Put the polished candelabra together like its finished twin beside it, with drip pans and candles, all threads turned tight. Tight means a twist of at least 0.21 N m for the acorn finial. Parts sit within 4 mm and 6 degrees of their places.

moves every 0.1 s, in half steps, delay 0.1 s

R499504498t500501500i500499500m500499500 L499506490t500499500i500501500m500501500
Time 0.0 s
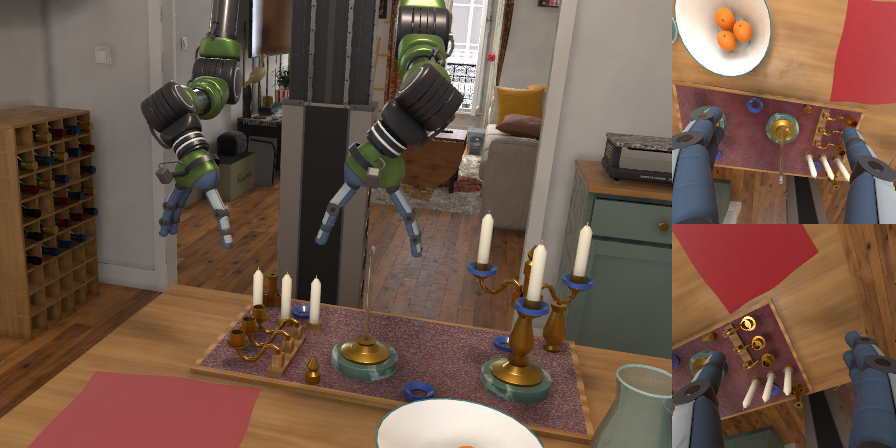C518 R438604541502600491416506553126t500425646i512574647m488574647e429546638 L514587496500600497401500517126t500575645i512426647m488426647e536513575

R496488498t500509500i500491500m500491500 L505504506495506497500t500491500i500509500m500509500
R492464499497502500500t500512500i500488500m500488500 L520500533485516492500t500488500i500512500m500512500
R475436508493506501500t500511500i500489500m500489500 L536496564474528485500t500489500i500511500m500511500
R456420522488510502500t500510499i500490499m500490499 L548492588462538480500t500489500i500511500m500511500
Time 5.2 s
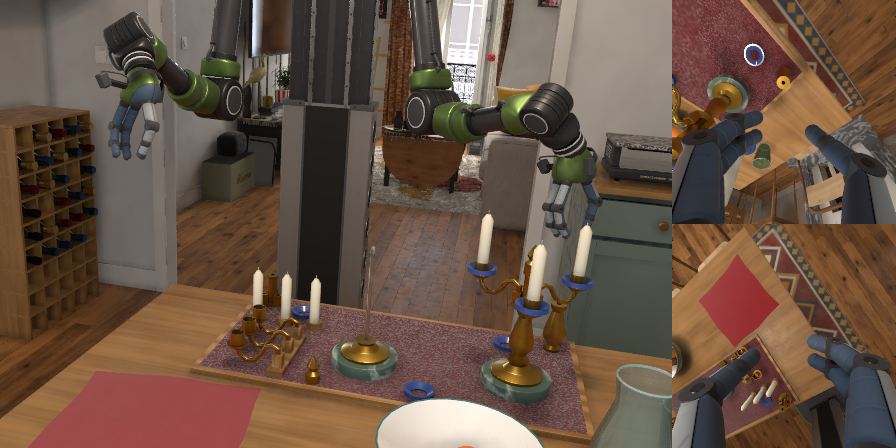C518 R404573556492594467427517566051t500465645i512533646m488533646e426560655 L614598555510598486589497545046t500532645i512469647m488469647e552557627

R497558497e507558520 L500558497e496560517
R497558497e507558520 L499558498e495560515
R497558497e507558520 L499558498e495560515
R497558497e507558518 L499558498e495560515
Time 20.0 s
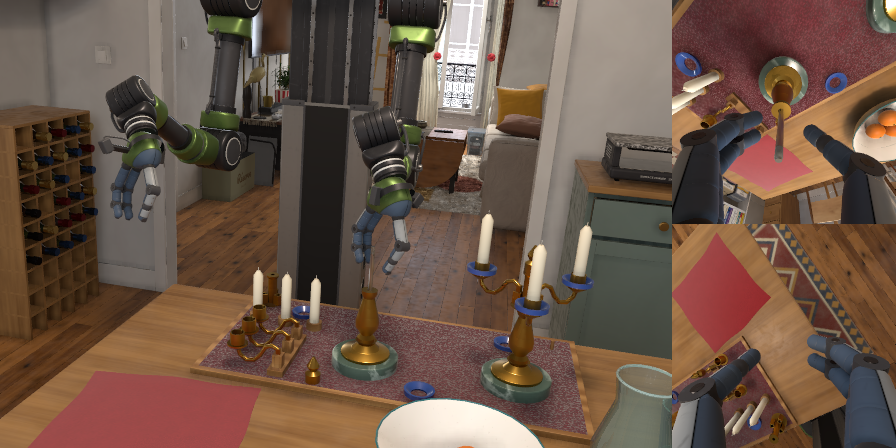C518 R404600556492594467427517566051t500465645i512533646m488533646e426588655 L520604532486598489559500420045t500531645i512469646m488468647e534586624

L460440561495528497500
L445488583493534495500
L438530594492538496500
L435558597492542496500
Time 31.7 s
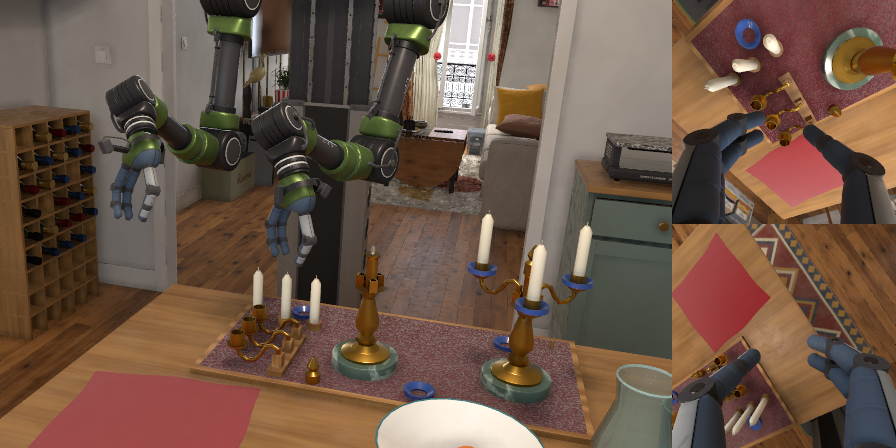C518 R404600557492594467427517566051t500465645i512533646m488533646e426588655 L476616546496600501562503421042t500530645i512471646m488470646e519583622

L429606534507514499500
L451596523504510499500
L471580512504506499500
L488556505503504500500
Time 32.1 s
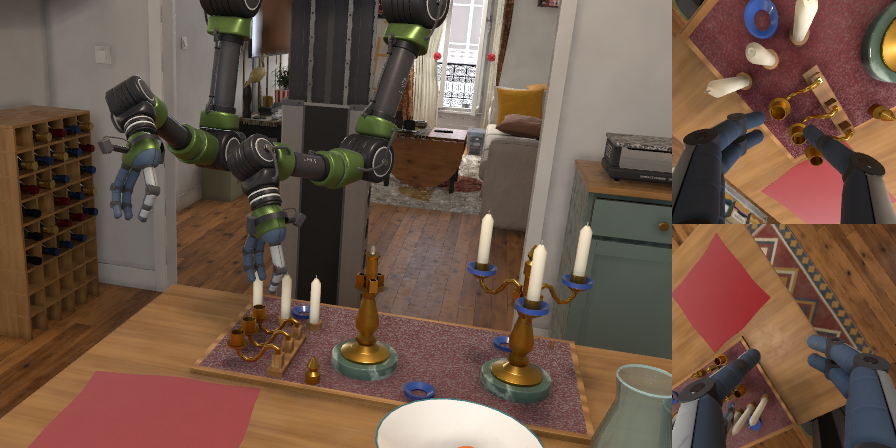C518 R404600557492594467427517566051t500465645i512533646m488533646e426588655 L467632551497600504556505418042t500530645i512471646m488470646e516583624

hold
hold
L500506497
hold
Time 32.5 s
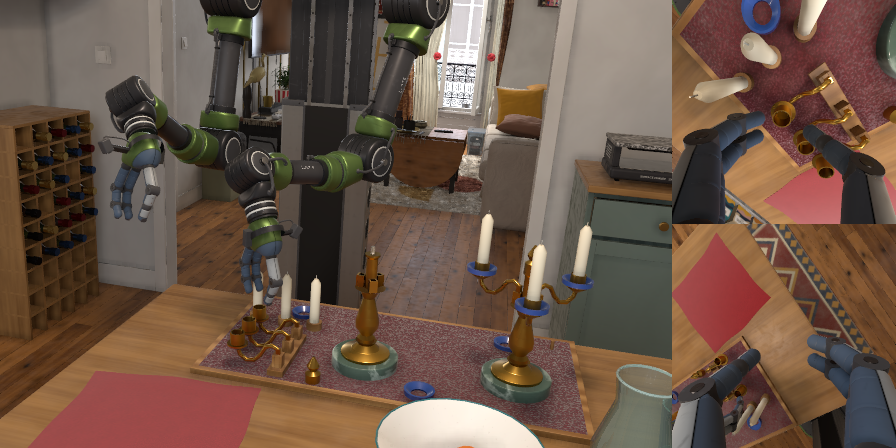C518 R404600557492594467427517566051t500465645i512533646m488533646e426588655 L466635552497600505556506417042t500530645i512471646m488470646e516583624

hold
L500522497t500496500i500504500m500505500
L500542497
L502554499t500496500i500504500
L500554497t500496500i500504500m500505500
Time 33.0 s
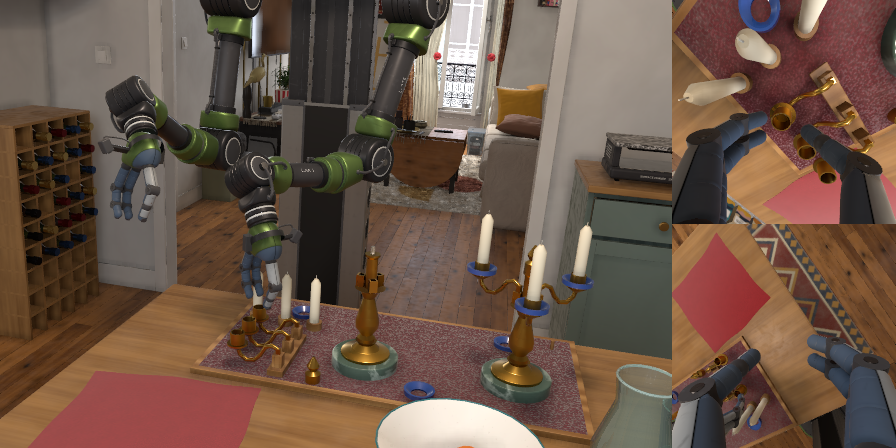C518 R404600557492594467427517566051t500465645i512533646m488533646e426588655 L466640552497600505556506417034t500526645i512475646m488475646e516583624

L500538497t500496500i500504500m500505500
L500522497t500496500i500504500
Lt500496500i500504500m500505500
Lt500496500i500504500m500501500
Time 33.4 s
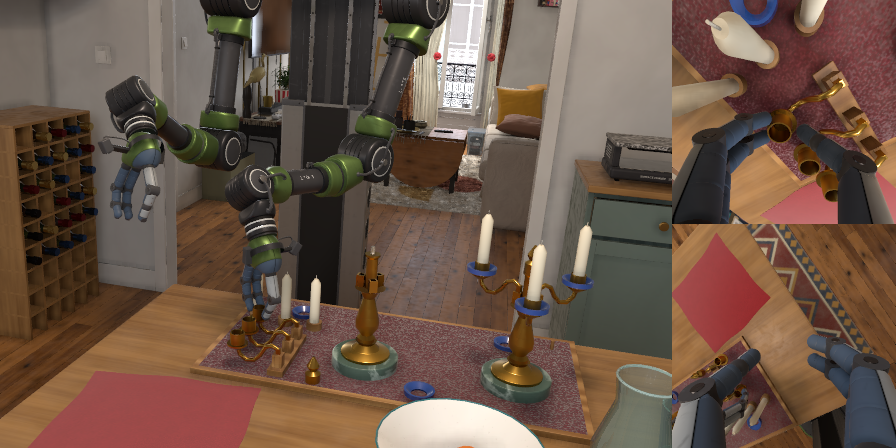C518 R404600557492594467427517566051t500465645i512533646m488533646e426588655 L466644552497600505556506417025t500522645i512479646m488479647e516583624

Lt500496500i500504500m500499500
Lt500496500i500504500m500499500
Lt500496500i500499500
Lt500501500i500500501
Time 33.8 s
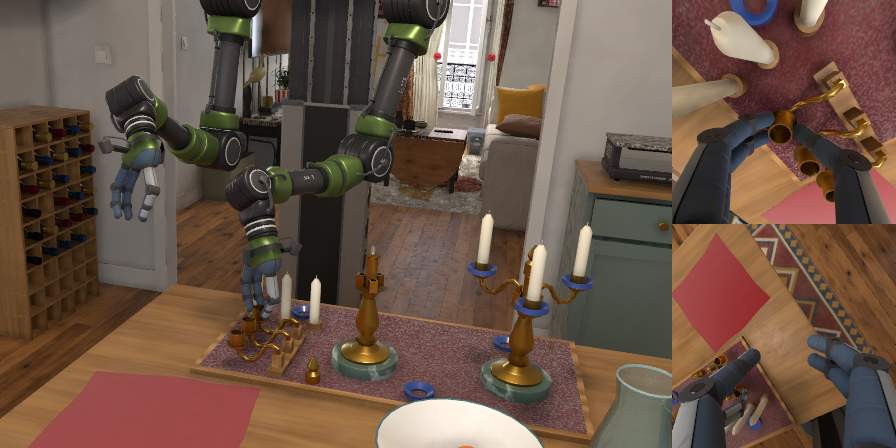C518 R404600557492594467427517566051t500465645i512533646m488533646e426588655 L467644552497600505556506417021t500517645i512481647m488478647e516583624

L502506496t500494497i500507498m500507498
Lt500487494i500514495m500513496
Lt500484493i500514495m500514495
hold
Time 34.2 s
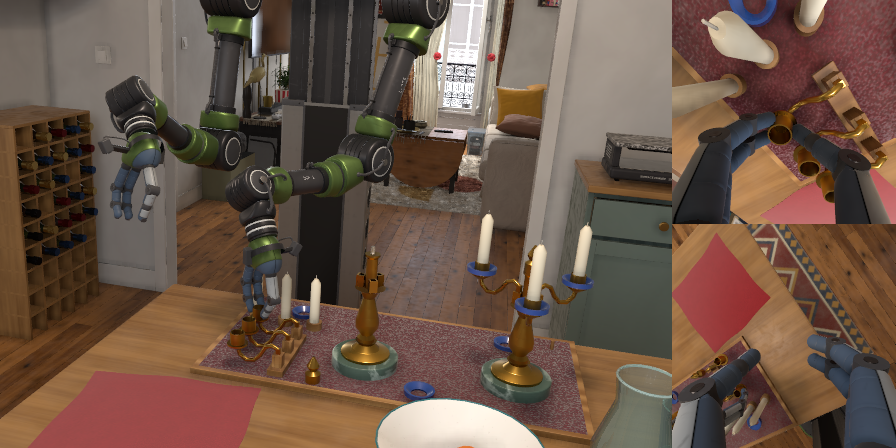C518 R404600557492594467427517566051t500465645i512533646m488533646e426588655 L467644552497600505556506417017t500515644i512483646m488480646e516583624

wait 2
L500504497499500498500
L499504496498500491500
L497502497497500487500
L497498497497500484500
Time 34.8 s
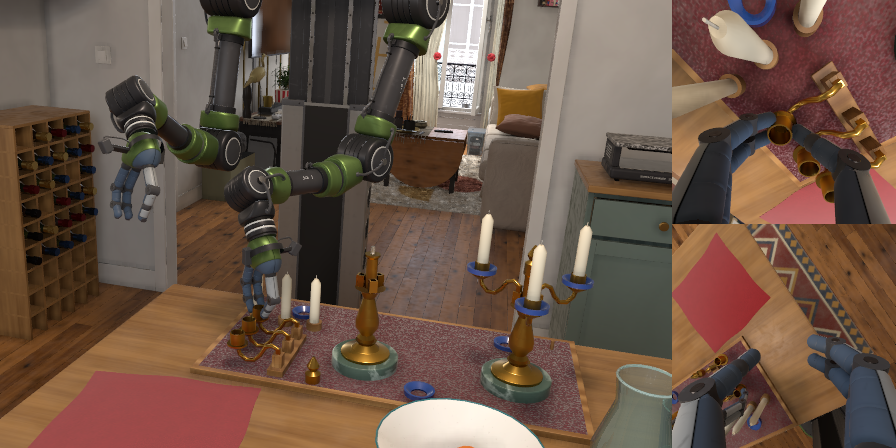C518 R404600557492594467427517566051t500465645i512533646m488533646e426588655 L467644552499600504556504417017t500515644i512483646m488480646e516583624

L497492497497500487500
L497486497497500490500
L497480497499500493500t500484493i500513495m500513496
L499476498t500485494i500512496m500512497
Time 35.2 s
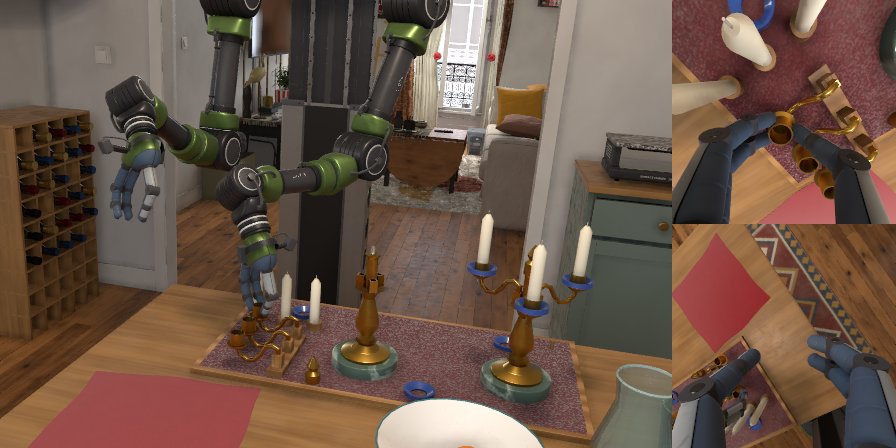C518 R404600556492594467427517566051t500465645i512533646m488533646e426588655 L466642552506600503556499417017t500516644i512483646m488481645e513582623

L500472497t500484493i500513495m500513496
L500466497501500504500t500481492i500515494m500515495
L502460496502500512500t500479490i500517493m500517494
L507450496502500512500t500478490i500518493m500518494
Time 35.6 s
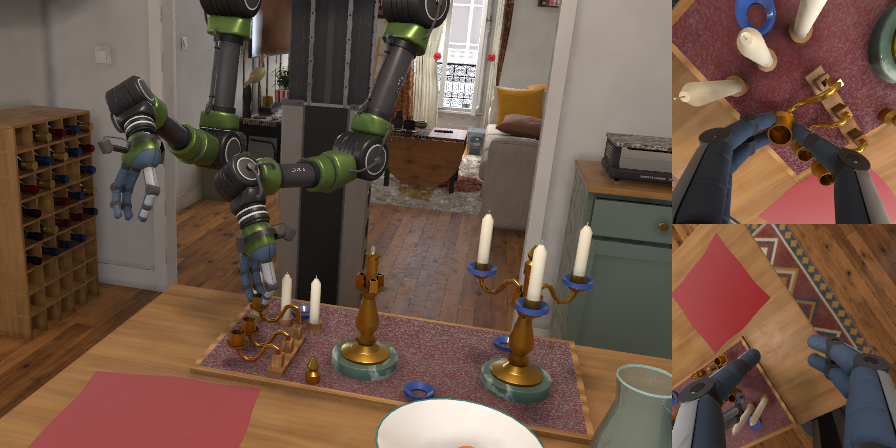C518 R404600557492594467427517566051t500465645i512533646m488533646e426588655 L466636552505600503556500417016t500515644i512483646m488481646e514582623

L516438494t500479490
L542428491498502504500
L565422487498502504500
L584418481498504504500
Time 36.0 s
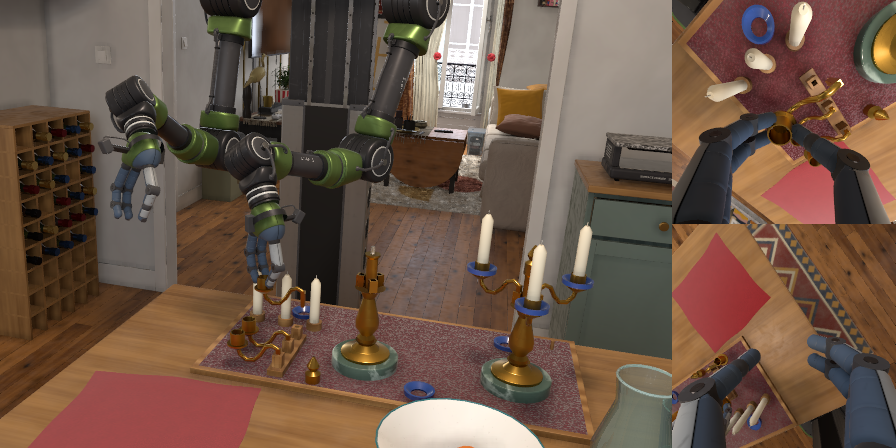C518 R404600557492594467427517566051t500465645i512533646m488533646e426588655 L472625551501600503555502417016t500515644i512483646m488481646e518583625

L589412472498506504500
L587408463498508501500
L577404455500510500500
L569406452503512500500
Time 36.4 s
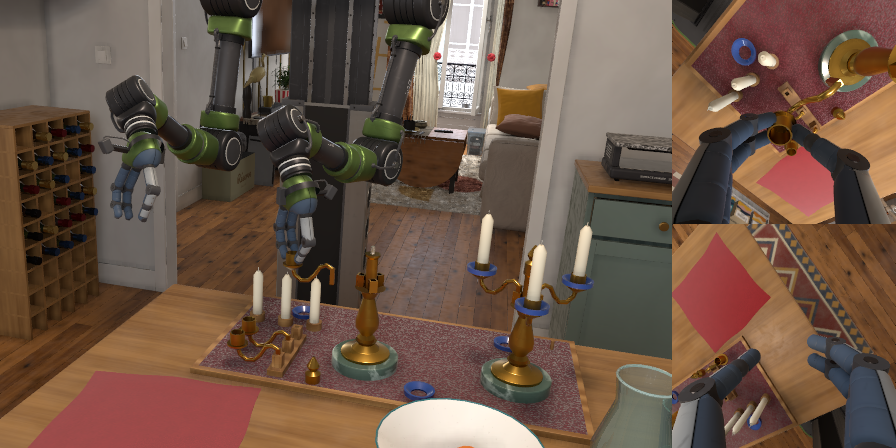C518 R404600557492594467427517566051t500465645i512533646m488533646e426588655 L486609546499600502552502415016t500515644i512483646m488481646e522584624

L561416454504512499500
L547450463504510499500
L533486474
L518506484502504499500
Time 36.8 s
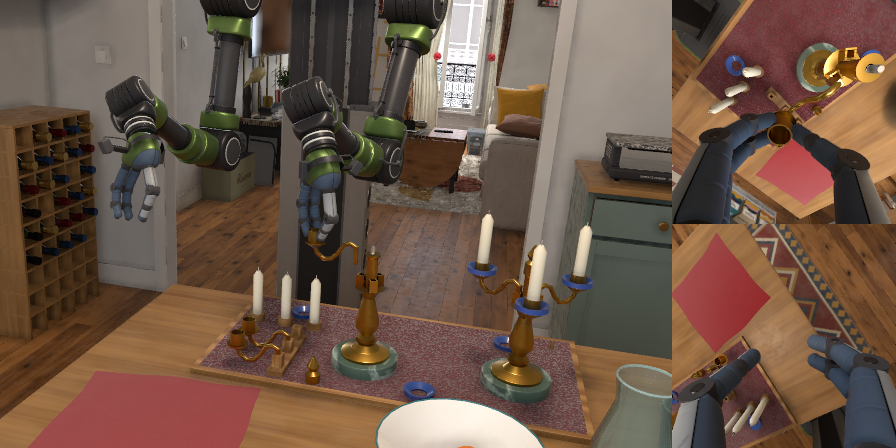C518 R404600556492594467427517566051t500465645i512533646m488533646e426588655 L494599540499600504547504412016t500515644i512483646m488481646e523582618

hold
hold
hold
L500508497500504500500
L503510497500506500500
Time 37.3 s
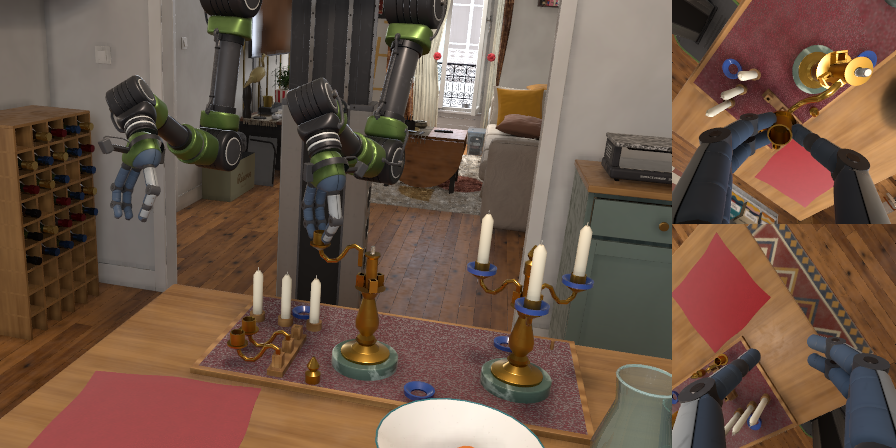C518 R404600557492594467427517566051t500465645i512533646m488533646e426588655 L495600539499600504546504411016t500515644i512483646m488481646e523582618

L507512499503510500500
L507514499503510500500
L506514498503508500500
L504516499501506502500
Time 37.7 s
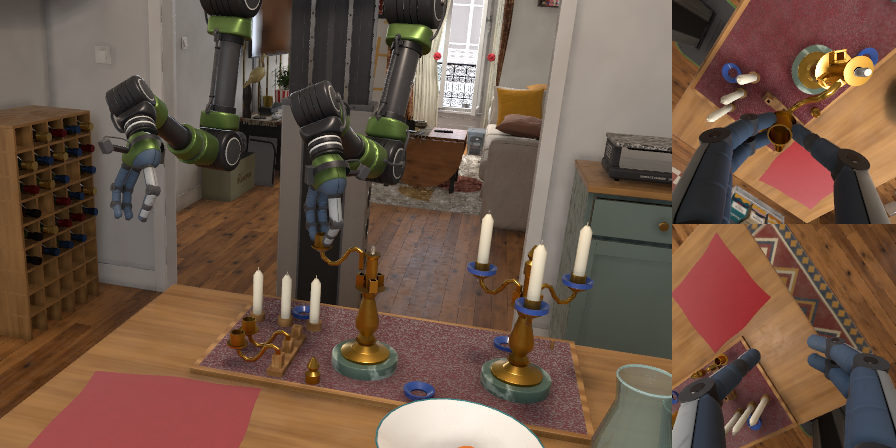C518 R404600557492594467427517566051t500465645i512533646m488533646e426588655 L496601539499600505541505409016t500515644i512483646m488481646e524583619

L503514497502504506500
L503510497505502509500
L505510496505502512500m500519493
L503512495505500512500
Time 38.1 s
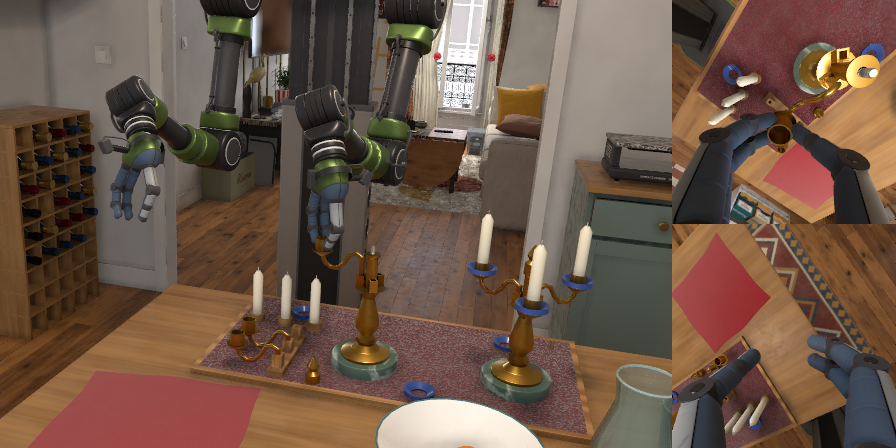C518 R404600557492594467427517566051t500465645i512533646m488533646e426588655 L496603539495600507539509408016t500515644i512483646m488481646e525583619

L502512496
hold
L500506497
hold
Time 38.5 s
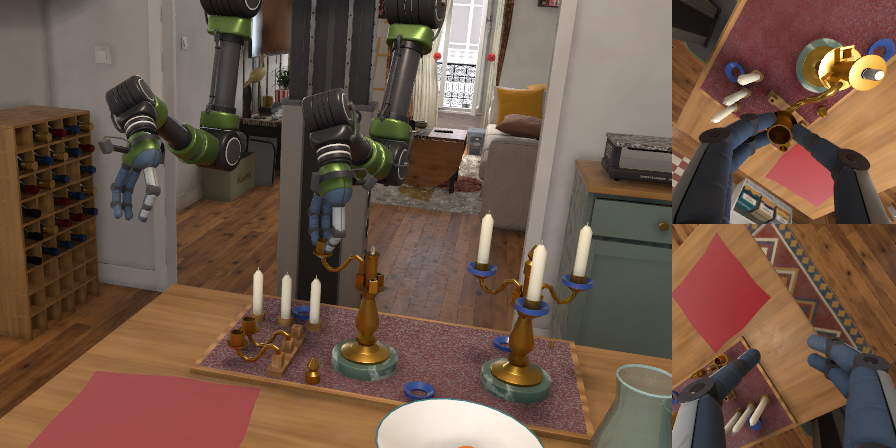C518 R404600556492594467427517566051t500465645i512533646m488533646e426588655 L497604539492599509539511409016t500515644i512483646m488481646e526583619

hold
L500510497501502504500
L499516498502502506500
L499520498
L499522498
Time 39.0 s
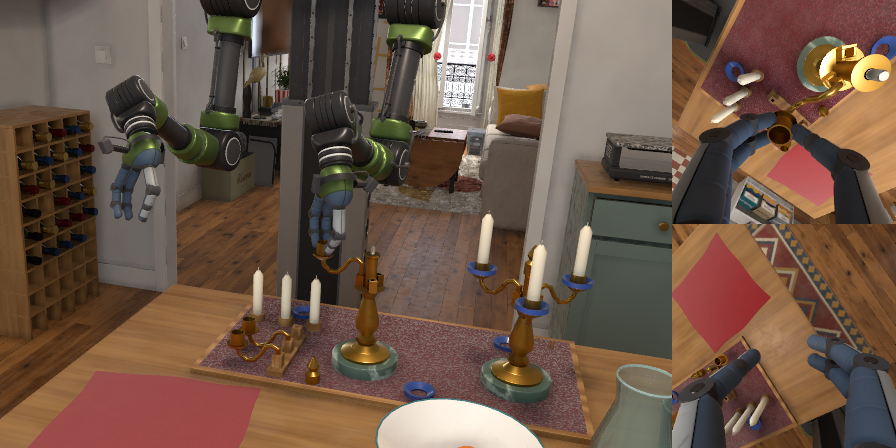C518 R404600556492594467427517566051t500465645i512533646m488533646e426588655 L497605539490599509538512408016t500515644i512483646m488481646e527584620

L499522498
L499520498
hold
hold
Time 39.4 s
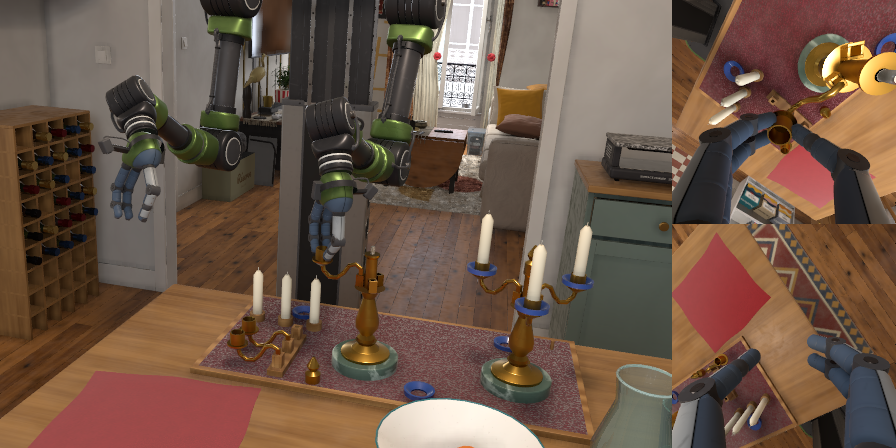C518 R404600556492594467427517566051t500465645i512533646m488533646e426588655 L497608540490599509538513408016t500515644i512483646m488480646e527584621

L500506497
hold
hold
R492482499500504500500 L499506496500502500500t500490496i500509497m500511496
R479466503500510500500 Lt500501500i500501500m500501500
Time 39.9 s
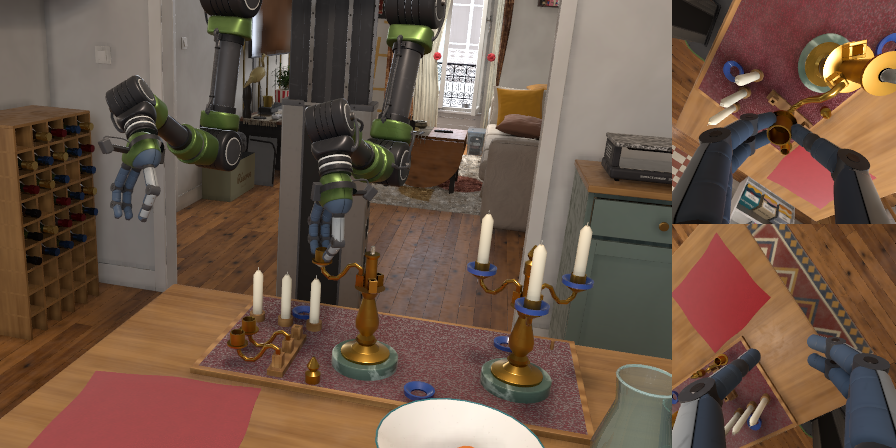C518 R404599557492594467427517566051t500465645i512533646m488533646e425588655 L496608540490599509538513408016t500515644i512483646m488480646e527584621

R447478508500516500500 L500504497t500502500i500499500m500499500
R419506513500520500500 L500500497500498500500t500502500i500498500m500497500
R412526514500520500500 L496478495502494499500t500503500i500497500m500496500
R424528512500516500500 L486460493500488497500t500509501i500491500m500492500
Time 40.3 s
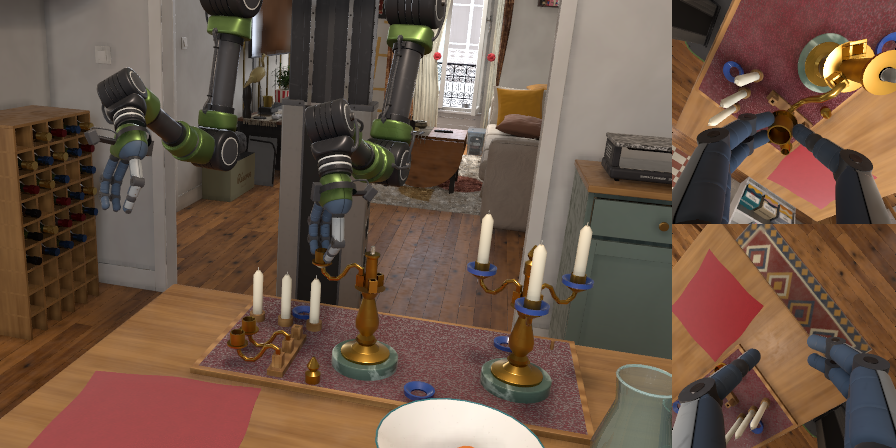C518 R393598559489594468434518573051t500465645i512533646m488533646e424588654 L496608540490599509538512408022t500518644i512480646m488477647e527584620

R451520507 L453478485500476497500t500511501i500490500m500492500
L419516479500462494500t500509501m500496500
L395556479500444494500t500506501
L388578485499430493500
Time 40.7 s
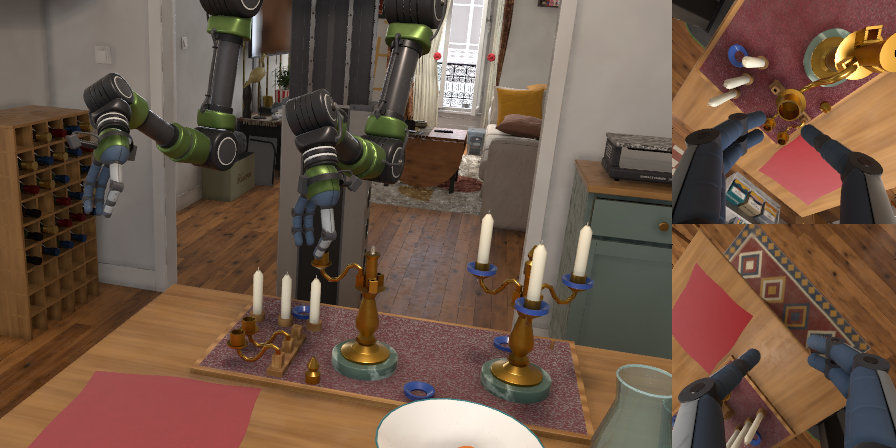C518 R387600560488594468437518575051t500465645i512533646m488533646e423588655 L486607537491599508555512417041t500529645i512471647m488470647e520581615

R499504496 L391588493498422491500
L399590502498418491500
L416592503499422493500
L434594503498428494500
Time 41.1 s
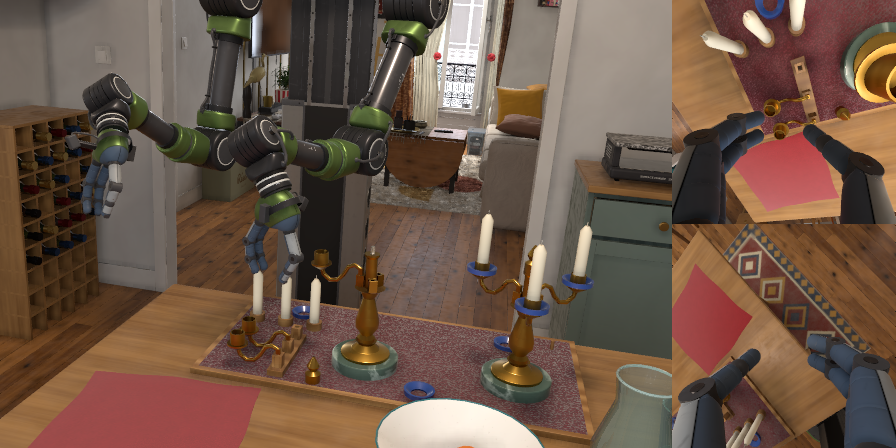C518 R387600560488594468437518575051t500465645i512533646m488533646e423588655 L469621537493600504586508449042t500530646i512471647m488470647e509575609

L457590502499444496500
L476580499500458497500
L490556498499476498500
L497532497500488500500
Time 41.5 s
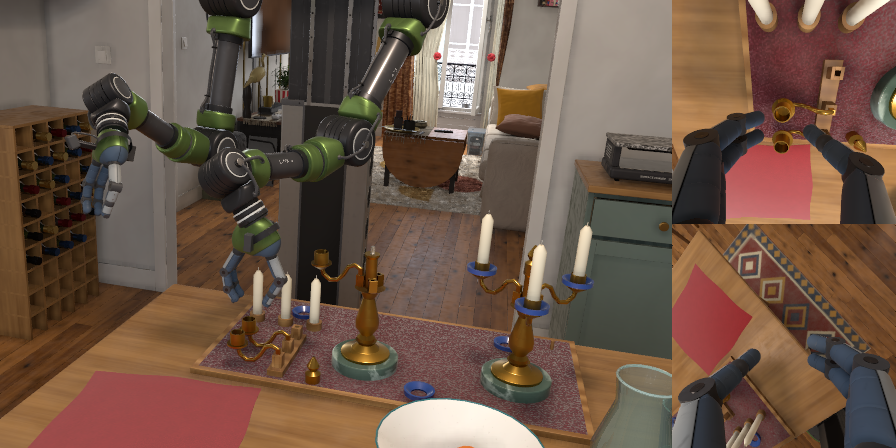C518 R387600560488594468437518575051t500465645i512533646m488533646e423588655 L463634538495600502596506474042t500530646i512471647m488470647e503570605

hold
hold
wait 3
L498506494
R503502497
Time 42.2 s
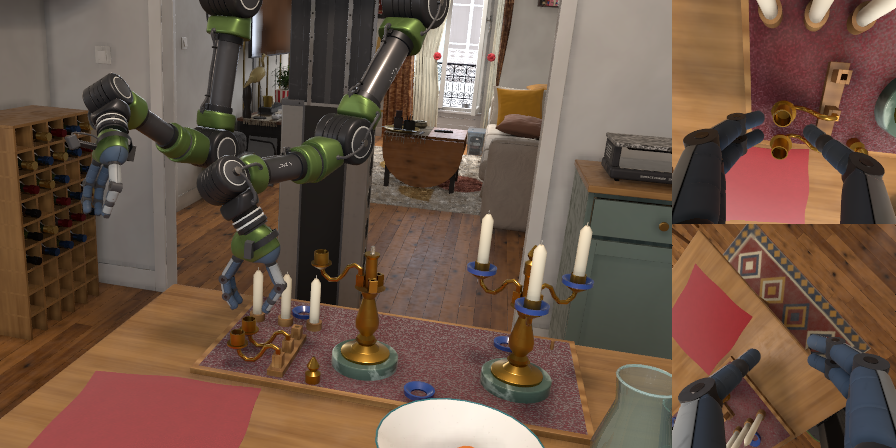C518 R387600560488594468437518575051t500465645i512533646m488533646e423588655 L463635538494600502597506476042t500530646i512471647m488470647e503569605

L498506494
hold
hold
L503524497t500496500i500504500m500505500
L504542499t500495500i500505500m500506500
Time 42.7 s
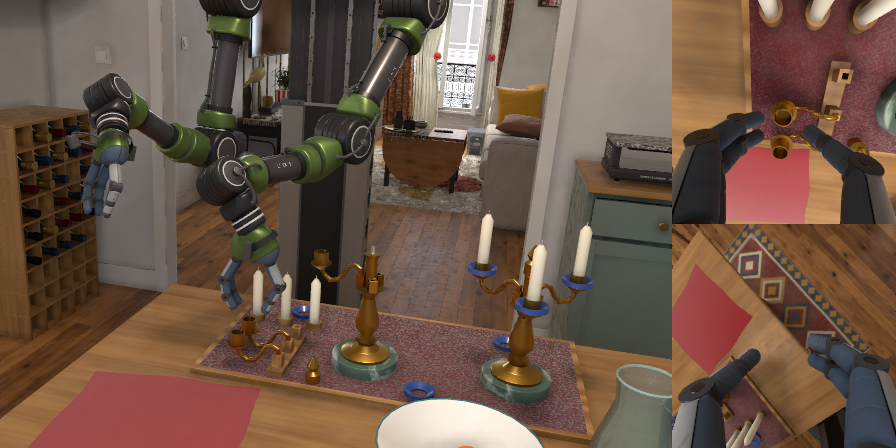C518 R387600560488594468437518575051t500465645i512533646m488533646e423588655 L463635538494600502597506476042t500530646i512471647m488471647e503569605

L504554499t500495500i500505500m500506500
L500554497t500495500i500505500m500506500
L499540496t500495500i500505500m500506500
Lt500495500i500505500m500506500
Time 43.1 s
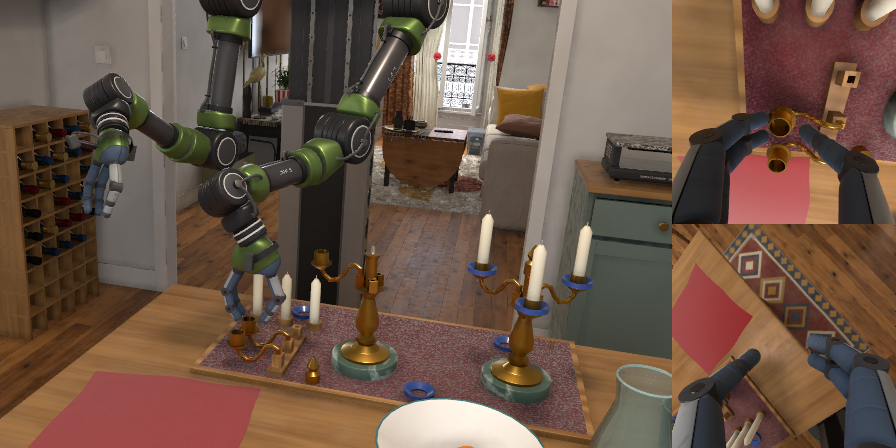C518 R387600560488594468437518575051t500465645i512533646m488533646e423588655 L464643539494600502597506476029t500524646i512477647m488478647e502568604

Lt500495500i500505500m500500499
Lt500495500i500499500
Lt500495500i500499500
Lt500495500
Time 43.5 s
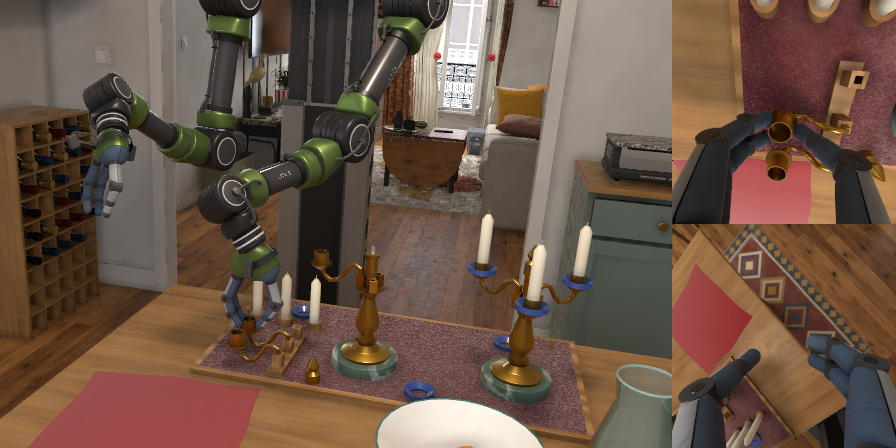C518 R387600560488594468437518575051t500465645i512533646m488533646e423588655 L463644539494600502597506476022t500518646i512479647m488479646e502568604

Lt500496498i500505498m500504499
Lt500488494i500513496m500512497
Lt500480489i500520493m500519493
L499506496499500498500t500478489i500520493m500520493
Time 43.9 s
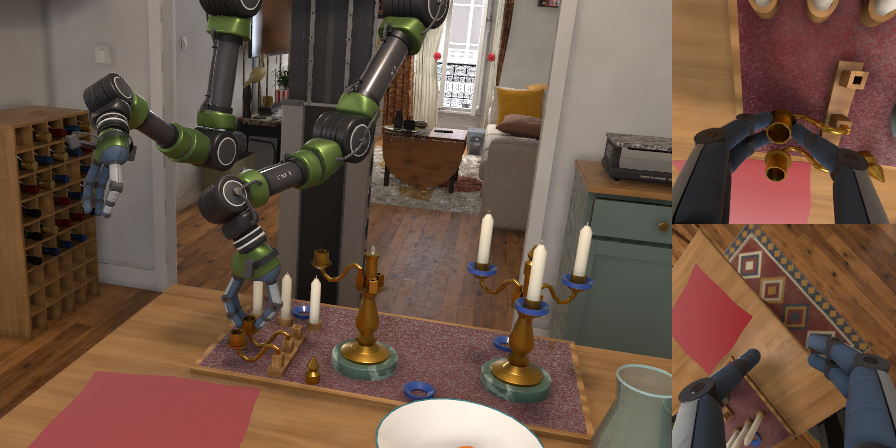C518 R387600560488594468437518575051t500465645i512533646m488533646e423588655 L464644539494600502597506476017t500515644i512481646m488480646e502568604

L499504496499500493500t500478489
L496504495497500487500
L496500495497500484500
L496494495497500487500
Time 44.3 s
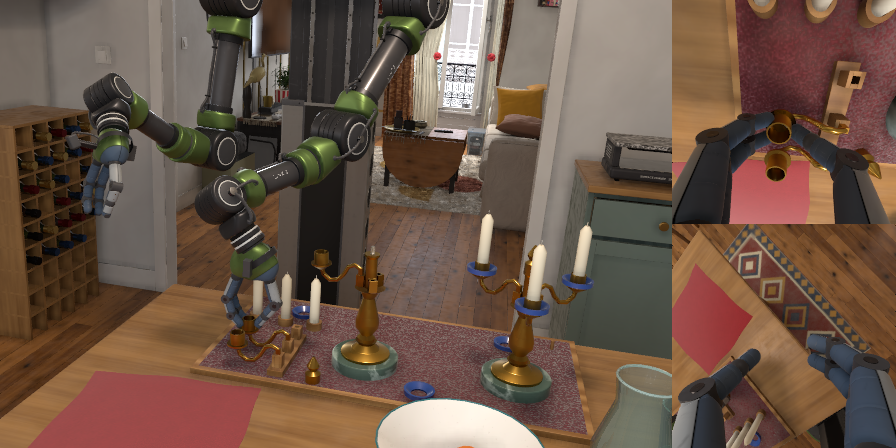C518 R387600560488594468437518575051t500465645i512533646m488533646e423588655 L464644539500600500597501476016t500515644i512481646m488481646e500567603

L496486495497500490500
L498482494498500491500
L499478496
L499476496
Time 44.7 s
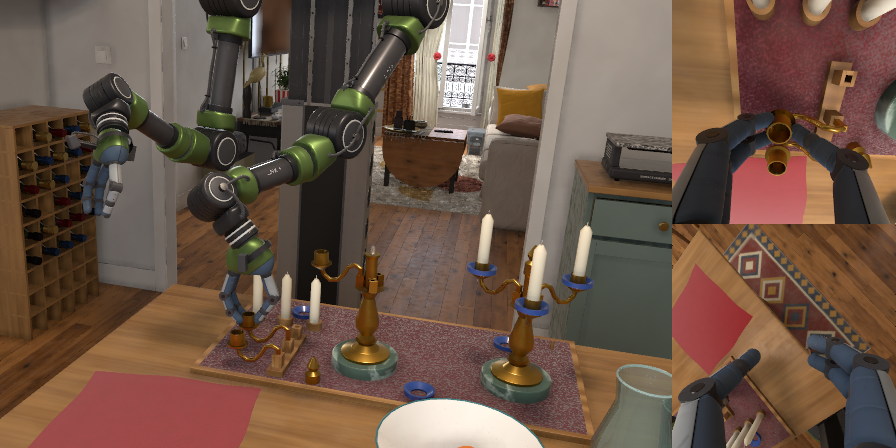C518 R387600560488594468437518575051t500465645i512533646m488533646e423588655 L463641539504600499597496476016t500515644i512481646m488481646e499566603

L502470496501500504500
L502464496502500512500
L502456496494498521500
L503452500484494524500
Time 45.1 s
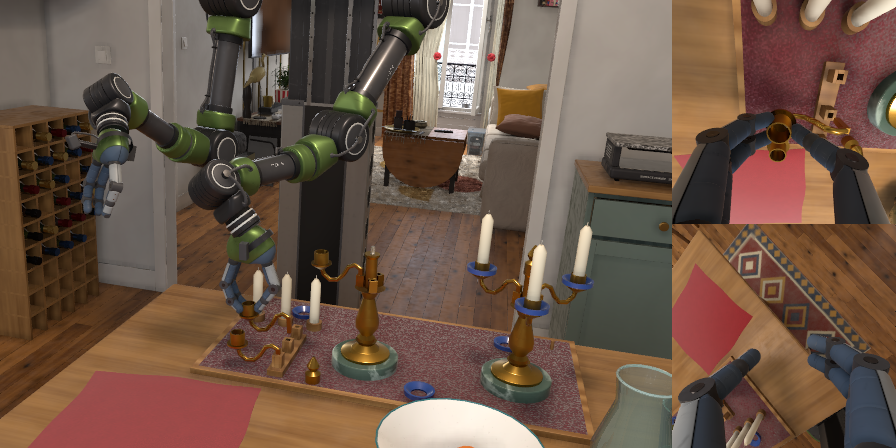C518 R387600560488594468437518575051t500465645i512533646m488533646e423588655 L463634538499600498597501476016t500514644i512481646m488481646e502569605

L508450506472492529500
L512448511466490534500
L518448519464488541500
L522450523461486546500
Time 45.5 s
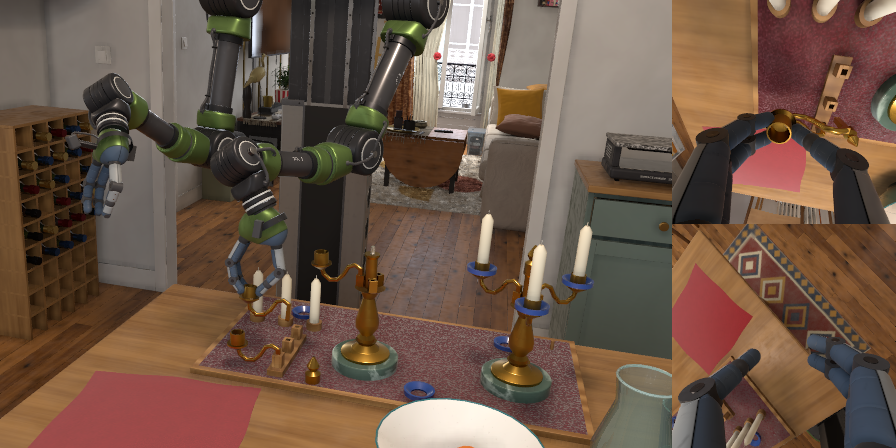C518 R387600560488594468437518575051t500465645i512533646m488533646e423588655 L464626540481596481597515480016t500514644i512481646m488481646e512579617

L527454532462484554500
L532460538463484558500
L538466544466482565500
L540472550470482570500
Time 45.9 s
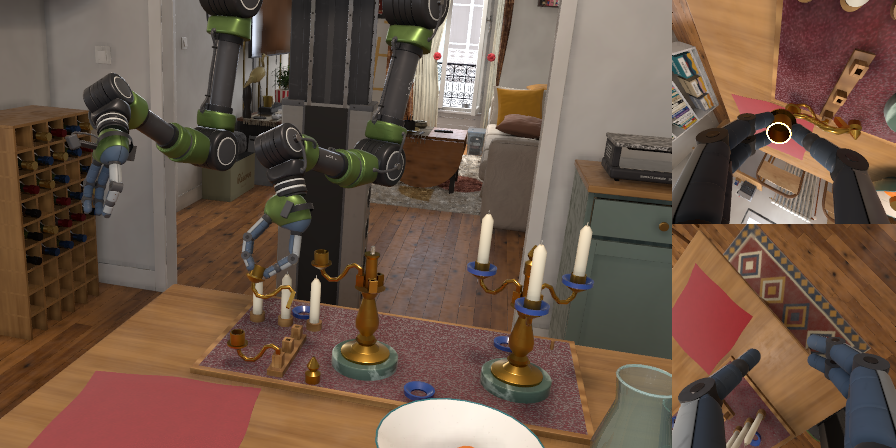C518 R387600560488594468437518575051t500465645i512533646m488533646e423588655 L469618546456580459590541483016t500514644i512481646m488481646e528588635

L542476553477480575500
L544480555482478578500
L544482555491476582500
L544482555499474582500
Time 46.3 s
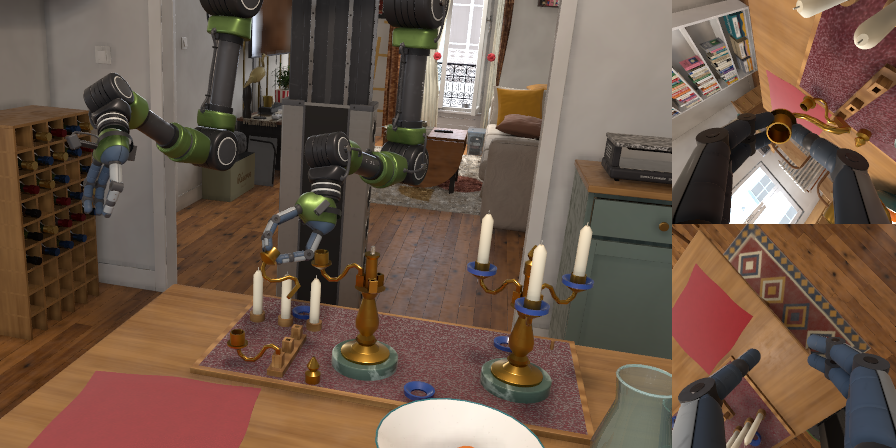C518 R387600560488594468437518575051t500465645i512533646m488533646e423588655 L475614555433550445566574486016t500514644i512481646m488481646e544589657

L547482552508472580500
L547482549516470578500
L550482544525468573500
L551482538533466569500
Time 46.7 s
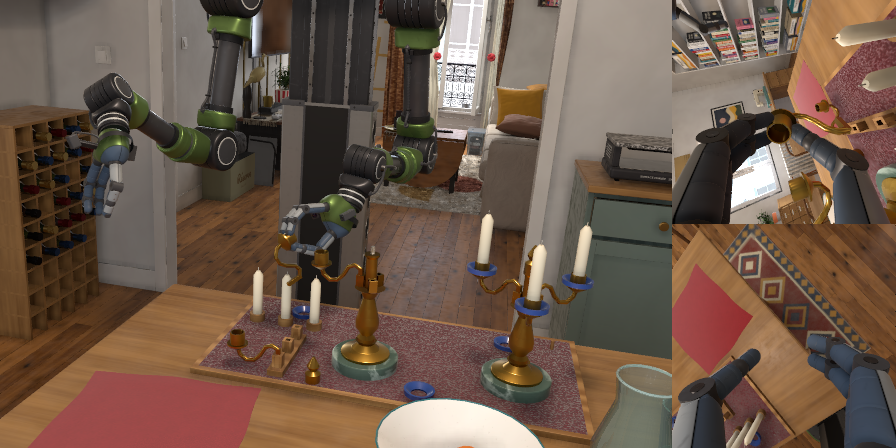C518 R387600560488594468437518575051t500465645i512533646m488533646e423588655 L483610563427523436529596501016t500514644i512481646m488481646e550586675

L554482530540464566500
L555482524545462562500
R500504497 L555482516548460556500
L555482509553458550500
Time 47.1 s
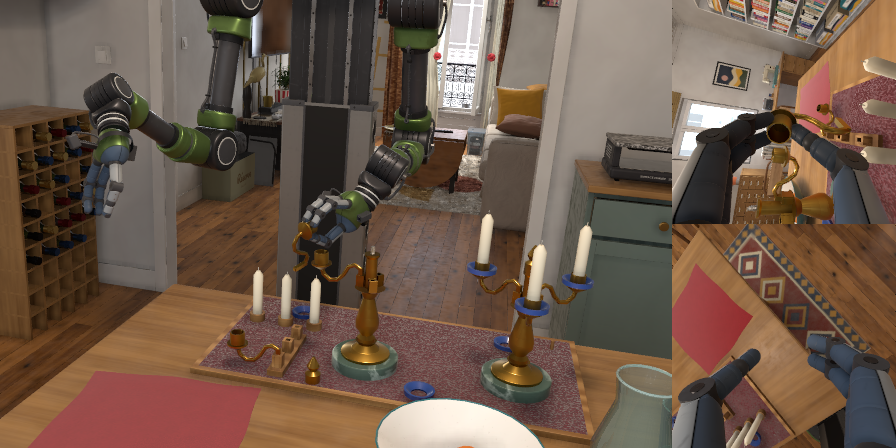C518 R387600560488594468437518575051t500465645i512533646m488533646e423588655 L492606567435515425491596527016t500514644i512481646m488481646e548582685

L552482500554456546500
L551484496558454543500
L551486489558452537500t500479490m500519492
L550486484558450535500
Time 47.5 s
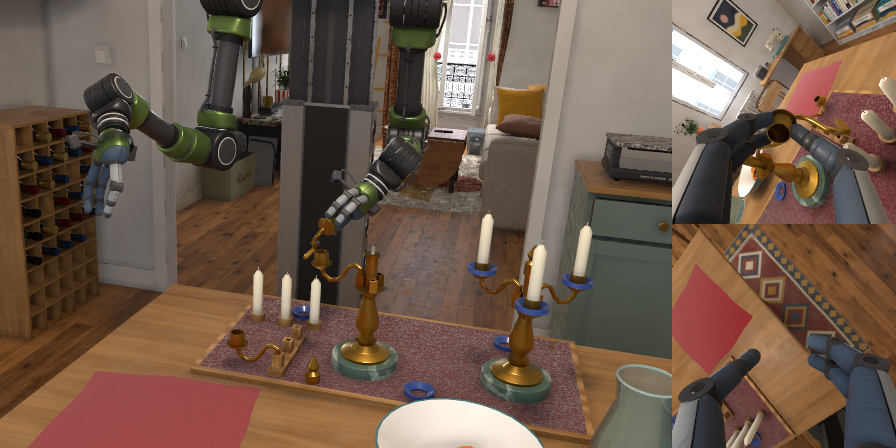C518 R388600560488594468437518575051t500465645i512533646m488533646e423588655 L501603567451527417459577548016t500514644i512481646m488481646e544582687

L546486480558448532500
L546488477559446529500
L543488474559444526500
L542490472559442526500
